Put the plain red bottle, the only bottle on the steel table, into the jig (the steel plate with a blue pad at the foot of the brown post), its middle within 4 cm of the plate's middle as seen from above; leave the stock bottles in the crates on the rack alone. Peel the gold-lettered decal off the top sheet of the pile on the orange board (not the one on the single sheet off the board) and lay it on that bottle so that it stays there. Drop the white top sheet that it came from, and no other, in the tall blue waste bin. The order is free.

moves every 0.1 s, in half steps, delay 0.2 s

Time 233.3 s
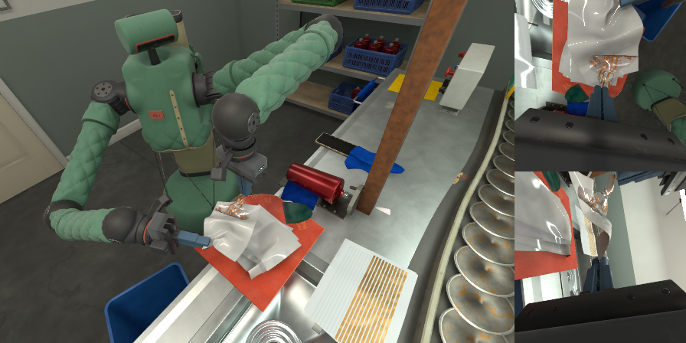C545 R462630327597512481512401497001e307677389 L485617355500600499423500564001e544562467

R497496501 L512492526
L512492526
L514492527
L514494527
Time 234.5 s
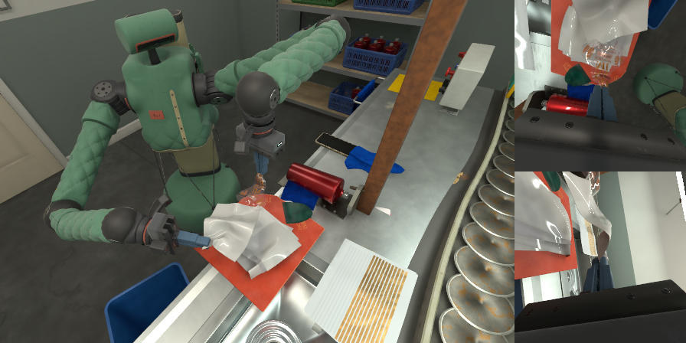C545 R462629327597512481512401497001e307677389 L495614371500600499423500563001e555566482

L512494526
L510492525
L510492525
L506494516
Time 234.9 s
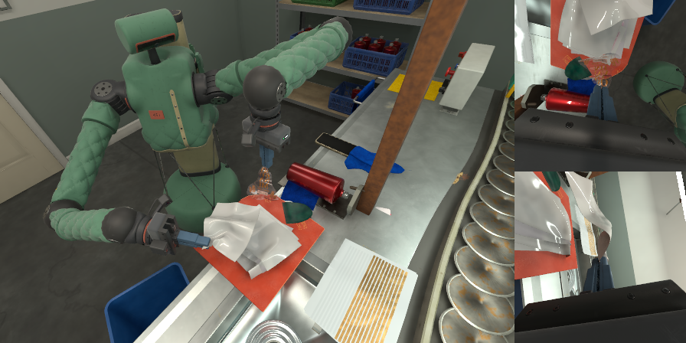C545 R462630327597512481512401497001e307677389 L498614376500600499423500564001e558569487

hold
hold
hold
hold
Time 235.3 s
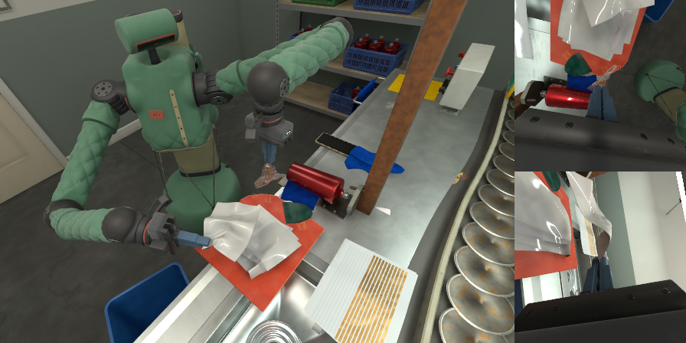C545 R462629327597512481512401497001e307677389 L500613378500600500423500564001e560570490

hold
hold
hold
hold
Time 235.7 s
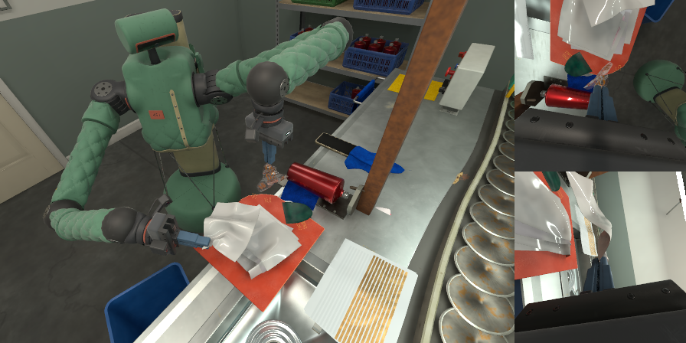C545 R462629327597512481512401497001e307677389 L500613378500600500423500564001e559570490

hold
hold
hold
hold
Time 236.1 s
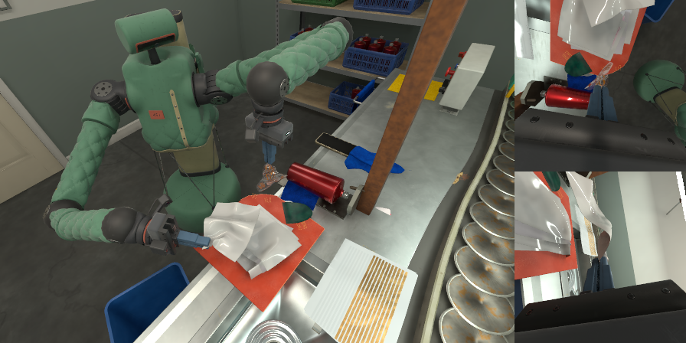C545 R462629327597512481512401497001e307677389 L500613378500600500423500564001e559570490

hold
hold
hold
hold
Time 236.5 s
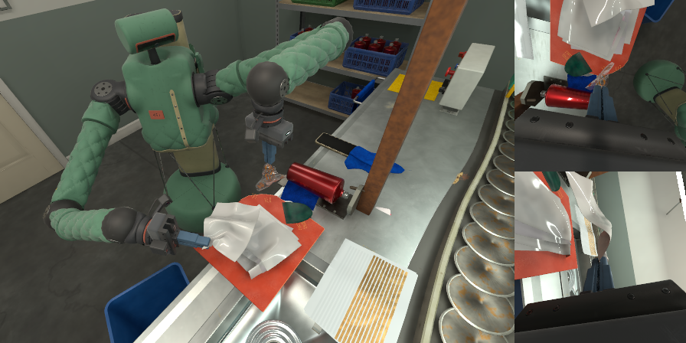C545 R462629327597512481512401497001e307677389 L500613378500600500423500564001e559570490

R479500503502502501500 L505490513498494499500
R454504503503504504500 L511486523496490498500
R428506503504506506500 L513482528495486497500
R411510502505508509500 L513482528495486497500
R398514501505508509500 L514482527495486497500
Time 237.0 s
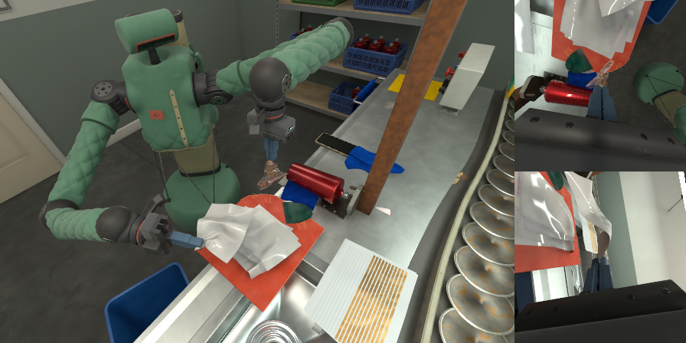C545 R456631327597514479514401496001e303677390 L502612381500600498420502560001e561571492

R394514501506508510500 L517482526495486497500
R393514503506510510500 L516484527496486498500
R391514502506510510500 L516486527496484498500e510518516
R389516501507508512500 L519488526495484497500
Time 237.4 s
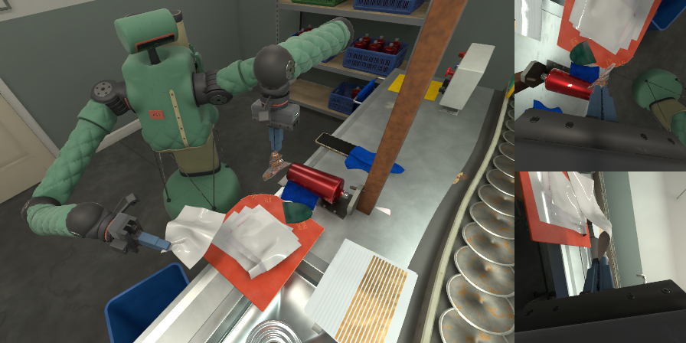C545 R434634328594522473520402490001e284677394 L505608387502600494414505550001e563573499

R391518502507508512500 L518488524495486497500
R394524501507510512500 L516488523496486498500
R395534497507512512500 L514490522496488498500
R401546495509514513500 L515492520496488498500
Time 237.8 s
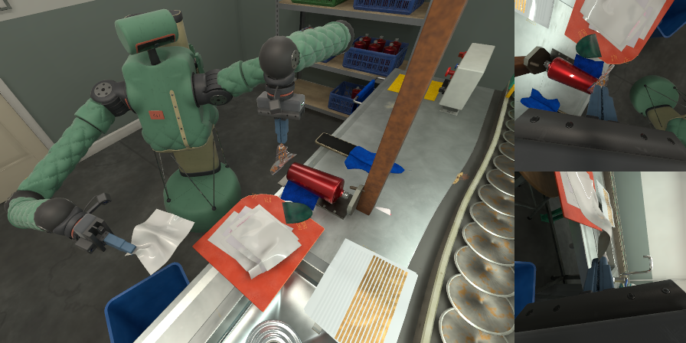C545 R410638328590531468527405484001e264675401 L510607392504599491409508540001e566577505

R406560493510516516500 L516494518497488496500
R420576491511516519500 L516494518497488496500
R431588487513518519500 L516496518496488498500
R447598486513518519500 L516498518496488498500
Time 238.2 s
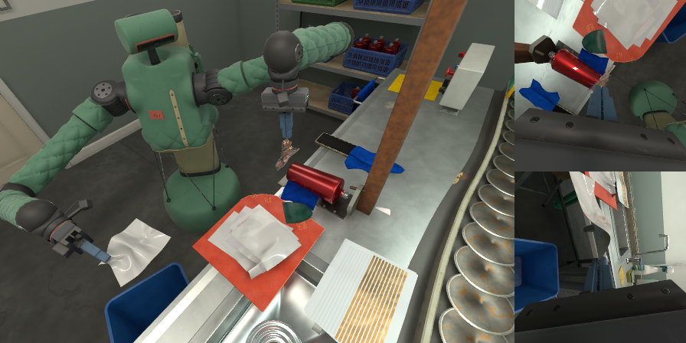C545 R390650327582542461534410474001e248673411 L513605396507599488406510531001e568580509

R460604486513518519500 L516496517496488498500
R474606485511518519500 L516496517496488498500
R483608485511518519500 L516498517496488498500
R488610483511518519500 L516498517495488497500
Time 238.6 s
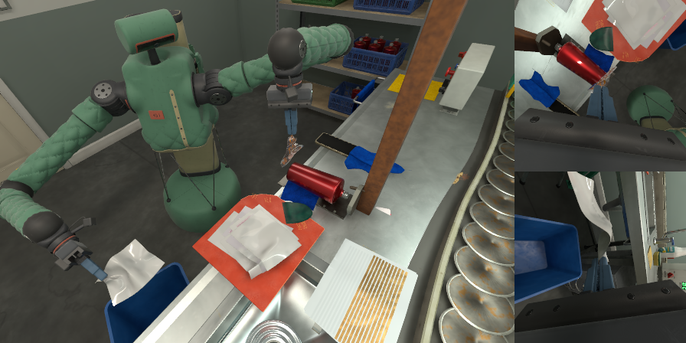C545 R379672324570557456542418460001e241675417 L517605399509599486403512522001e570583513

R490610484511518519500 L515498516495488497500
R491604487510518516500 L515498516496490498500
R489608486511518519500 L513496515498490499500
R490606484511516519500 L506496510498494499500
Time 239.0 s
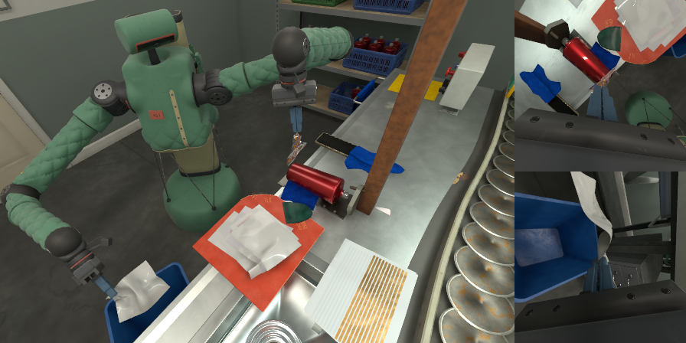C545 R377696320555569453546428448001e244680417 L521606402511598484402513513001e572588517

R492608485511516519500
R490600489510516516500
R492588489509514513500
R493564492506512511500
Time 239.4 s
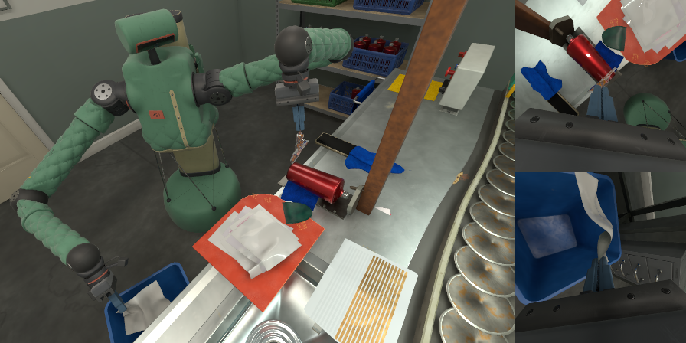C545 R375720317540579454548439437001e250686416 L523606403512598483401514510001e573590519

R495542496503508508500
R496520498503504504500
hold
hold
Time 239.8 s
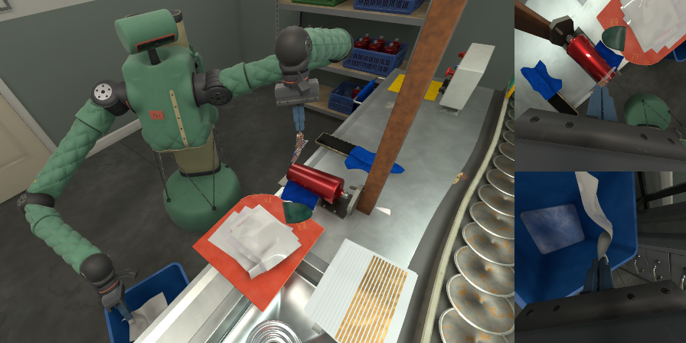C545 R374733315531583454547445431001e255691415 L523606403512598483401514510001e573590519

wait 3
R500498500
hold
hold
L498496504
hold
R499496502500500500540
R499496502500500500540 L497496501
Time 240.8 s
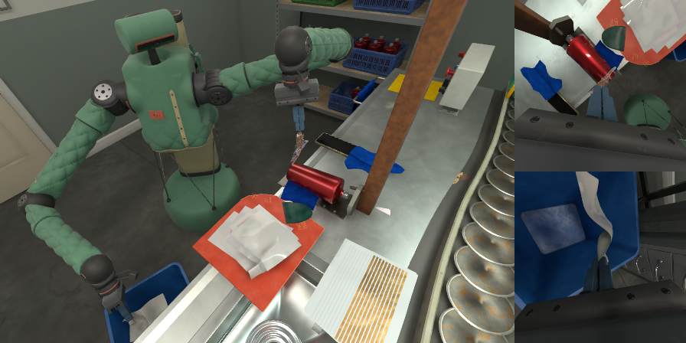C545 R374733315531584455547445430001e255691415 L523606403512598483401514510001e573590519

R499498502500500500540
R499498502500500500540
R500498500500500500528
hold
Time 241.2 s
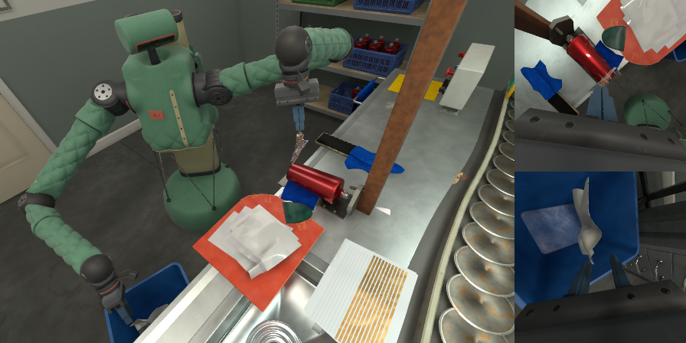C545 R374733315531584455547445430042e255691415 L523606403512598483401514510001e573590519

R499496502
hold
hold
hold
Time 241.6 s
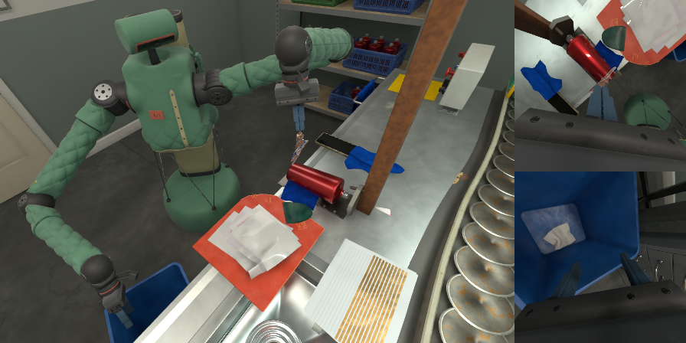C545 R374733315530584455547446430070e255691414 L523606403512598483401514510001e573590519

R497496501 L499500502
R493482510 L499512502e502508490
R486462520 L500526500e504514491
R476442528 L501534498e504516491
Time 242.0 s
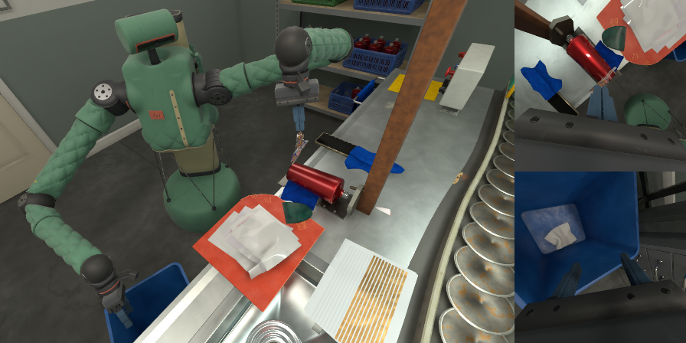C545 R374733316530584455547446430070e255691414 L523606403512598483401514510001e573590519

R469428538 L504534497
R462416544 L506530496500498500500
R458416547 L509522495
R453418549 L511518492498498499500
